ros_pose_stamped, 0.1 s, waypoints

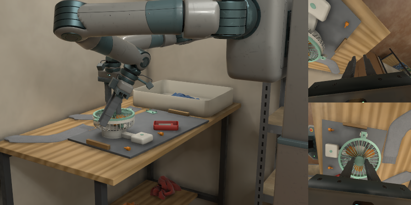R 649 45 119, 0 0 -100, 100 -4 0, 41. L 527 252 142, 34 37 -86, -73 68 1, 29. Base. Camera -400 1298 569, 54 -80 -25, -83 -56 0
right_pose: {position: {x: 0.6492, y: 0.0453, z: 0.1187}, orientation: {x: -0.721, y: -0.692, z: 0.000, w: 0.000}}
right_gripper: {position: 0.0410}
left_pose: {position: {x: 0.5270, y: 0.2523, z: 0.1419}, orientation: {x: -0.385, y: 0.886, z: 0.107, w: 0.237}}
left_gripper: {position: 0.0295}
base: {forward: 0.0000, left: 0.0000, turn_left: 0.000}

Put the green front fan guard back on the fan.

right_pose: {position: {x: 0.6492, y: 0.0454, z: 0.1208}, orientation: {x: -0.721, y: -0.693, z: -0.001, w: 0.000}}
right_gripper: {position: 0.0584}
left_pose: {position: {x: 0.5278, y: 0.2517, z: 0.1421}, orientation: {x: -0.385, y: 0.886, z: 0.106, w: 0.237}}
base: {forward: -0.0006, left: -0.0009, turn_left: 0.000}
